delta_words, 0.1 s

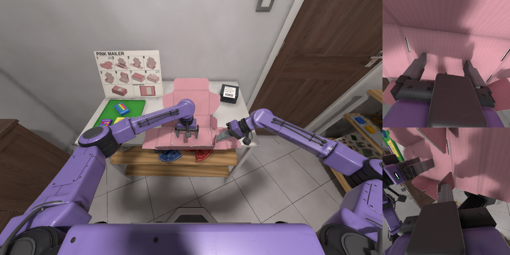R 144 547 360, -71 70 0, 70 71 0, 0. L -23 596 410, 0 100 0, 100 0 -8, 94. Base. Head 0 52. Camera 611, 0 79 62, 100 0 0

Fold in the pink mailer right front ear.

R left 29 up 1 away 6 tipaway 0 open 1 L left 1 down 12 near 1 tipaway 0 open 1 B500500500
